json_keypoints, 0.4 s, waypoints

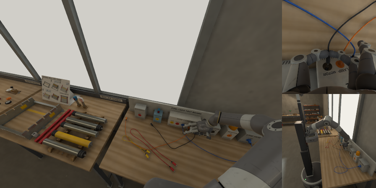R 602 -179 47, 6 29 -95, -2 96 29, 0, tips 0 -13 158, 30 97 176, 0 9 160, -30 97 175. Base. Camera 23 175 899, 75 17 -64, 22 -98 0
{"arm": {"points": [594.0, -213.5, 161.2, 601.7, -188.1, 43.8, 601.4, -169.0, 49.6], "thumb": [0.0, -12.7, 157.6], "index": [30.3, 97.0, 175.8], "middle": [0.0, 9.0, 159.9], "ring": [-30.3, 96.7, 174.8]}, "base": [0.0, 0.0, 0.000]}

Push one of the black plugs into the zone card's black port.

{"arm": {"points": [604.7, -213.6, 161.5, 612.6, -188.5, 44.0, 612.6, -169.4, 49.8], "thumb": [0.0, -3.9, 152.3], "index": [30.3, 96.7, 176.0], "middle": [0.0, -4.9, 151.7], "ring": [-30.3, 94.9, 175.6]}, "base": [0.1, 0.0, 0.000]}
